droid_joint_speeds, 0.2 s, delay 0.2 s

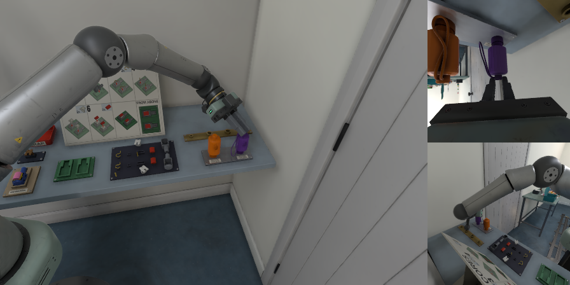R joints 29 63 -4 62 -60 76 -58, 504 -503 105, -51 -71 -49, 81 -58 0, 15. Torso joints 353. Base. Camera -150 -444 617, 75 4 -66, 10 -99 5

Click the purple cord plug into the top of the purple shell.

[0.00, 0.01, 0.00, -0.01, 0.00, 0.00, 0.00, 1.00, 0.001, 0.000, 0.000, 0.00]
